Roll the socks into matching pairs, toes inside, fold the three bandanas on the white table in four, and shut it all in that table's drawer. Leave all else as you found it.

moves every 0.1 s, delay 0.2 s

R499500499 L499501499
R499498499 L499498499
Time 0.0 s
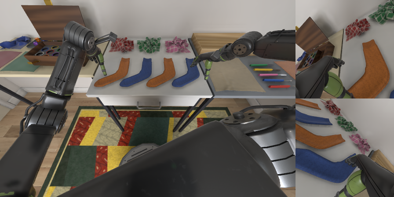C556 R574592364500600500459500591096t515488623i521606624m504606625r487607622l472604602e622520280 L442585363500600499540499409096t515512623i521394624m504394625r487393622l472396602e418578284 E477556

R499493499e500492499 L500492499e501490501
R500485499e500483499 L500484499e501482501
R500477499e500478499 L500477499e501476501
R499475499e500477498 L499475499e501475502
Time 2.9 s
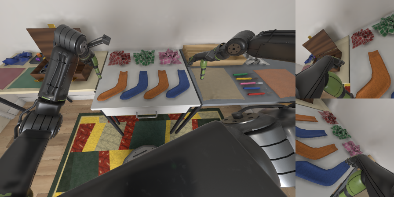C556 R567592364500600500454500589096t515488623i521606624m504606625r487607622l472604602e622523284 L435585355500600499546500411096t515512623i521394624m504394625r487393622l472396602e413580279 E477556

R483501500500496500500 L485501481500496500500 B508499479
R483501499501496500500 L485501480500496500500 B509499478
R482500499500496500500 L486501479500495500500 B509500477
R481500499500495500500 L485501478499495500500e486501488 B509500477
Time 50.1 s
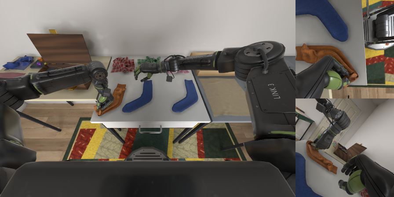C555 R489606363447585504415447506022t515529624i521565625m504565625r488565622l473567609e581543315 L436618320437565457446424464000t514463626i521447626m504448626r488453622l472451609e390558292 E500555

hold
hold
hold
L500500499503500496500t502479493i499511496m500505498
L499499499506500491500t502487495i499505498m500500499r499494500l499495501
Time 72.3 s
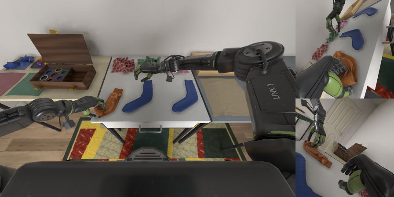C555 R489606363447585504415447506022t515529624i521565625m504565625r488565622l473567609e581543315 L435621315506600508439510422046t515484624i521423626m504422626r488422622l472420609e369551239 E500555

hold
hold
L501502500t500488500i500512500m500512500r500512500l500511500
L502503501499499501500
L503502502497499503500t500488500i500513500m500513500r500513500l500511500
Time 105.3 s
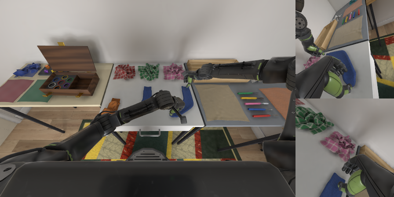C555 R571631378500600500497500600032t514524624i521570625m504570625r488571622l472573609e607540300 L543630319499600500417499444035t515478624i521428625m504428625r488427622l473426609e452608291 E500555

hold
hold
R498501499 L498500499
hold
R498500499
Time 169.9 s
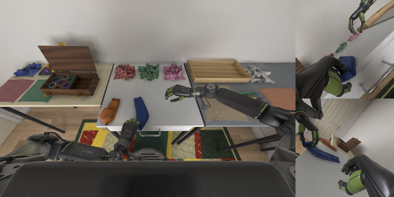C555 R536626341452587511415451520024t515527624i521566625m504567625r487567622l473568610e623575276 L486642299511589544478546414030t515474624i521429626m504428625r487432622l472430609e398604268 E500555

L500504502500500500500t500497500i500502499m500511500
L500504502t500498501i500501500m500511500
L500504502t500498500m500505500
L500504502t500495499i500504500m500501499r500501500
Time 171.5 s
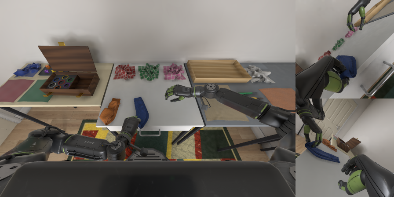C555 R536626341452587511415451520024t515527624i521566625m504567625r487567622l473568610e623575276 L487640303507595530477531408007t516458622i521437625m504436624r488439621l472437609e400603273 E500555

L500500501483500505500
L500501501483500505500e508492519
L500501501483500504500
L500501501484501504500
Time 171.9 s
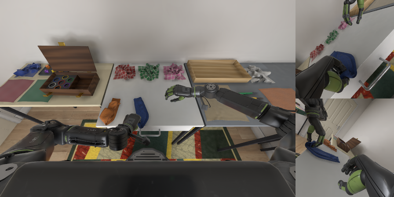C555 R536626341452587511415451520024t515527624i521566625m504567625r487567622l473568610e623575276 L487639303502600507476507403006t516458622i521437624m504437624r488440621l472438609e403600279 E500555

L499501500490501503500
L499501499496500501500t501492497r500501500
L499502498t501493497
Ll500501500
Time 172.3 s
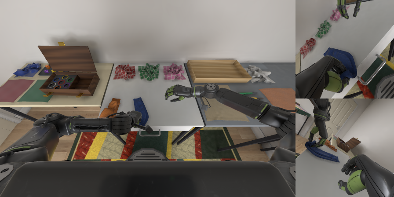C555 R536626340452587511415451520024t515527624i521566625m504567625r487567622l473568610e623575276 L487639303496599487476486404005t516458622i521438624m504438624r488440621l472438609e405598285 E500555

Lt501493498
L499502499497500501500t501492497m500502500
L500501501491499502500t501491497i499506499
L501501503486497503500
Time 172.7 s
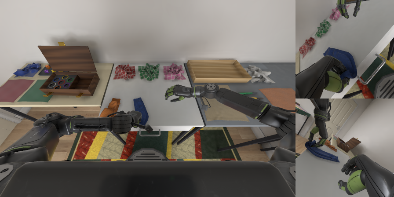C555 R536626340452587511415451520024t515527624i521566625m504567625r487567622l473568610e623575276 L487639303497599486476485404006t516459622i521438624m504438624r488441621l472439609e405598285 E500555

L501500503484497504500i500506499
L501499503483498504500t501490496i500506498m501502499r500501500l500501500
L501499504483498504500t501489496i500507498
L500498505484498503500
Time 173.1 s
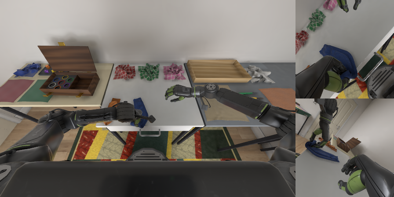C555 R536626340452587511415451520024t515527624i521566625m504567625r487567622l473568610e623575276 L487638304493594466481465408005t516459622i521439625m504439624r488441621l472439609e409597289 E500555

L501497506485498503500m500502500e510494512
L501497507485497503500e511493513
L501497507485498502500r500501500e511492512
L501498507486498502500m500503499e509489513
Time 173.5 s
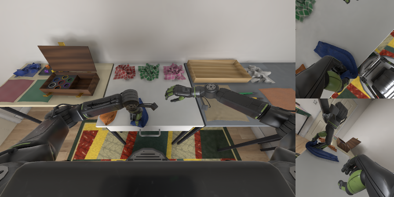C555 R536626340452587511415451520024t515527624i521566625m504567625r487567622l473568610e623575276 L488637305490582444486443419005t516459623i521439625m504439624r488441621l472440609e414595293 E500555

L501498507488498502500t501489496e508485515
L501499507491497501500e506485513
L501499506495497501500e504488509
L500500505497498500500l501501500e502492506
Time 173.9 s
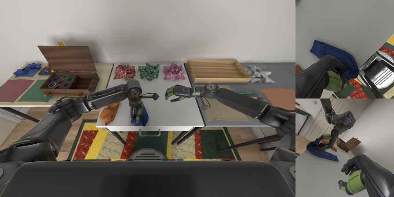C555 R536626340452587511415451520024t515527624i521566625m504567625r487567622l473568610e623575276 L488635308490569429490428431004t516459623i521439625m504439624r488442621l472440609e418591299 E500555

L500501503499498500500
L499501502500498500500
L499501500
hold
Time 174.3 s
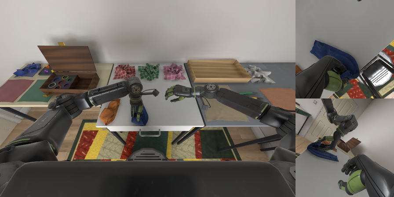C555 R536626340452587511415451520024t515527624i521566625m504567625r487567622l473568610e623575276 L489635310492566426493425434004t516459623i521439625m504439624r488442621l473441609e419588301 E500555

hold
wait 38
L499501500500498500500
L500501501500496500500
L500501502501495500500
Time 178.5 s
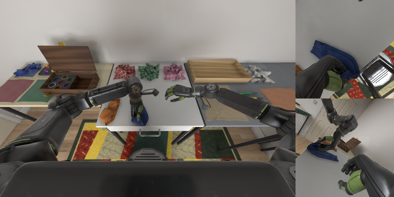C555 R536626340452587511415451520024t515527624i521566625m504567625r487567622l473568610e623575276 L489635310492566426493425434004t516459623i521439625m504439624r488442621l473441609e419588301 E500555

L500500502501495500500
L500500502500495500500
L500501502500494500500
L500501502501495500500
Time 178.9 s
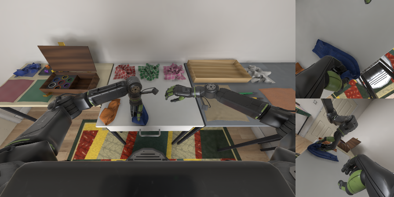C555 R536626340452587511415451520024t515527624i521566625m504567625r487567622l473568610e623575276 L489635311498567426498426433004t515459623i521439625m504439624r488442621l473441609e418588301 E500555

L499501502501496500500
hold
hold
hold
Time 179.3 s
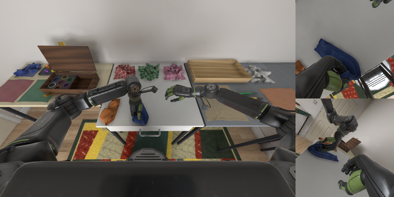C555 R536626340452587511415451520024t515527624i521566625m504567625r487567622l473568610e623575276 L490635312503567426503426433004t515459623i521439625m504439624r488442621l473441609e418588301 E500555

L500501502505500500500t501492497i500505499m500501500r500499500l499499500
L500501505511500500500t500503500i500499500m500496501r500493501l499493501
L499500504515500500500t500515501i500491500m500490501r500488500l499488500
L498500502516500500500t500519502i500489501m500489501r500488500l501489500
L499499501516500500500t500518501i500490500r500491500l501491499
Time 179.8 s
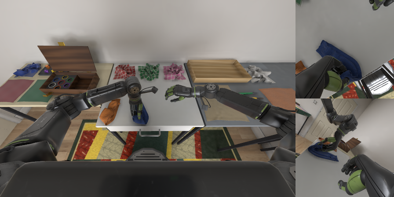C555 R536626340452587511415451520024t515527624i521566625m504567625r487567622l473568610e623575276 L490635314503573431503431427006t515459623i521439625m504438625r488440622l472439609e417588300 E500555

L499499501516500500500t500509500i500495500
L499499501517500501500t500503500i500499500r500498500l500497500
L499500501517500501500
L499500500517500500500
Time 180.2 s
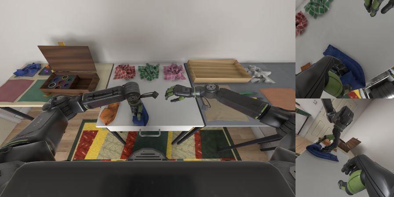C555 R536626340452587511415451520024t515527624i521566625m504567625r487567622l473568610e623575276 L490635316502587451503451413036t515479624i521428625m504428626r488428622l473427609e414587299 E500555

L499500500517500500500
L499500500518500501500e500500500
L500500499518500501500
L500500497517500500500
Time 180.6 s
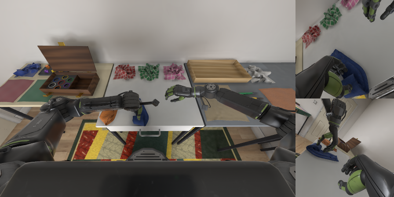C555 R536626340452587511415451520024t515527624i521566625m504567625r487567622l473568610e623575276 L490635317501597475503475403036t515479624i521428625m504427626r488427622l473425609e413588298 E500555

L499500496517500500500
L499501496516500501500
L500501496514500501500
L500502496513500500500
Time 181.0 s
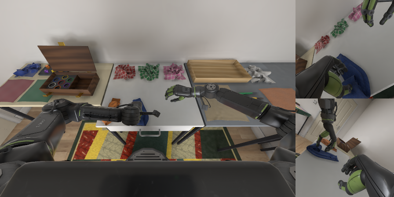C555 R536626340452587511415451520024t515527624i521566625m504567625r487567622l473568610e623575276 L489634318500600501504501400036t515479624i521428625m504427626r488427622l473425609e413590297 E500555

L499502496512500500500e504503500
L499501497510500500500e504501501
L499501498507500500500
L499502498504500500500
